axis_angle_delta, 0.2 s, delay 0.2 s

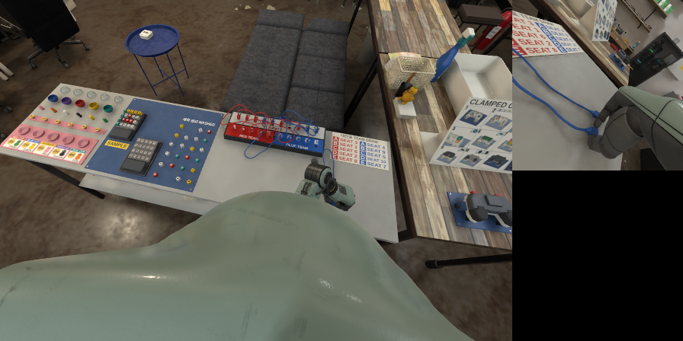R 442 -239 20, -11 -3 -99, 16 -99 1, 7, tips 19 37 148, 21 75 150, 8 52 88, -13 48 79. Base. Camera 93 14 847, 45 11 -88, 23 -97 0

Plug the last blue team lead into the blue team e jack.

position: 0.0 0.0 2.5; gripper: 1.1; thumb: 0.0 -0.2 0.1; index: 0.0 0.2 0.1; middle: 0.0 0.0 0.2; ring: 0.0 0.0 0.1
base: 0.0 0.0 0.0
